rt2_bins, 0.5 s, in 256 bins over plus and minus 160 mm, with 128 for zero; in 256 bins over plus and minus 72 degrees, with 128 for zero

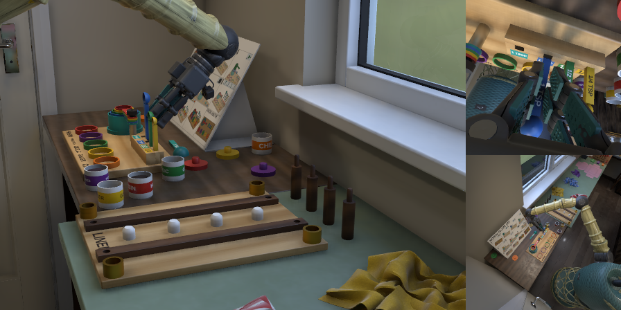R 696 -314 112, -70 11 -71, -16 -99 1, 12. Base. Camera 89 -1734 497, 47 83 -30, 87 -50 0

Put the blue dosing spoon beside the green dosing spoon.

0 128 127 107 128 127 128 238 128 128 128
